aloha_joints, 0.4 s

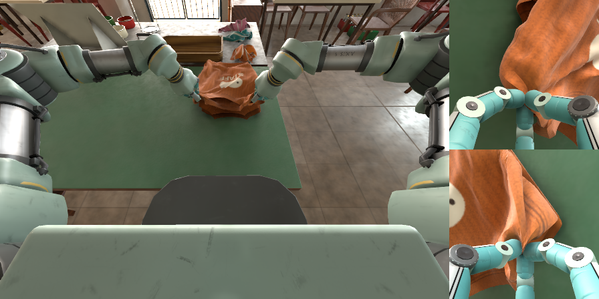R joints 102 36 -109 104 -128 68 40, 604 -135 904, 48 15 -87, -82 -27 -50, 0, tips 0 -10 144, 5 5 142, -5 4 142. L joints 95 36 -98 100 -127 71 22, 614 119 904, 44 -23 -87, 77 -41 50, 1, tips 0 9 144, 7 -3 144, -7 -3 143. Torso joints 294. Base. Head 0 58. Camera 95 0 1314, 53 0 -85, 0 -100 0
[1.651, 0.627, -1.712, 1.737, -2.211, 1.239, 0.380, 0.01, 0.000, 0.009, 0.144, 0.007, -0.003, 0.144, -0.007, -0.003, 0.143, 1.778, 0.624, -1.898, 1.817, -2.240, 1.187, 0.692, 0.00, 0.000, -0.010, 0.144, 0.005, 0.005, 0.142, -0.005, 0.004, 0.142, 0.294, 0.000, 0.000, 0.000, -0.001, 1.012]

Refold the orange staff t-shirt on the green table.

[1.656, 0.628, -1.708, 1.736, -2.208, 1.241, 0.381, 0.20, 0.000, -0.014, 0.128, -0.024, 0.014, 0.115, 0.022, 0.013, 0.116, 1.785, 0.622, -1.896, 1.813, -2.237, 1.193, 0.690, 0.17, 0.000, 0.013, 0.128, -0.020, -0.011, 0.118, 0.021, -0.012, 0.118, 0.294, 0.000, 0.000, 0.000, -0.003, 1.010]
